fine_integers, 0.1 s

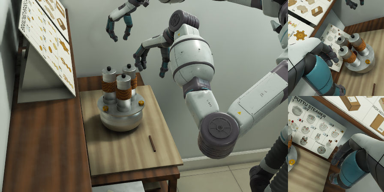R 782 -270 344, -1 0 -100, 97 23 -1, 24, tips 21 36 153, 34 80 155, 9 80 154. L 592 106 379, 10 9 -99, -89 45 -5, 70, tips 21 -13 153, 34 -103 154, 9 -103 154. Base. Camera 452 1608 1174, 10 -85 -52, -99 -12 1
78151,-27000,34420,-19476,-24600,114,2391,2147,3565,15287,3363,8000,15476,942,7991,15444,59186,10552,37881,-15844,25656,339,6972,2127,-1316,15338,3401,-10329,15421,909,-10327,15431,0,0,0

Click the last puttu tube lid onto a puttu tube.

done
